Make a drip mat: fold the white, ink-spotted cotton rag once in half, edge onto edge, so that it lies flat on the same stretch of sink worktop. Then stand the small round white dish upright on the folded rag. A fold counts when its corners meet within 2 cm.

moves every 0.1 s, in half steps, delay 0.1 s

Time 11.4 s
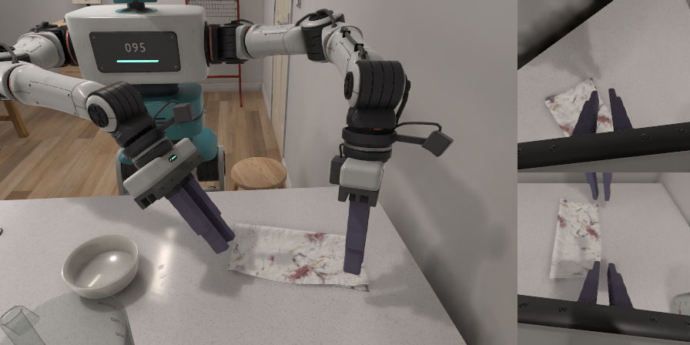C533 R486595344558577473469490405016e383544400 L535597335499596473459475412032e534533428

R427462539500500500500 L391472522501510503500e499468508
R424468542 L389478523501510503500e491470501
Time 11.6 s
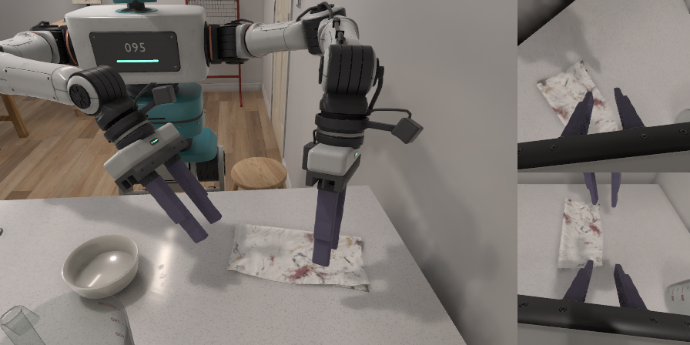C533 R478590348558576473469490406042e373540398 L523593337496597474456475414042e534530429

R423474544 L387482522503510503500e484478496
R424478542 L385486521503510503500e479482489
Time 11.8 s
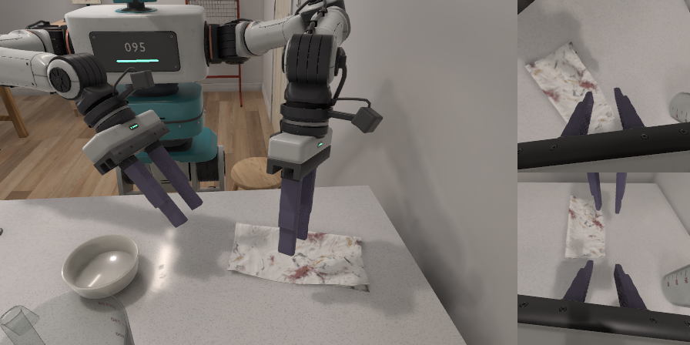C533 R470587353559576472468490406042e363536398 L510591340495597475452475416042e534526430

R422480541 L385488521503510503500e475482487
R423482544 L385492521503510503500e470484483
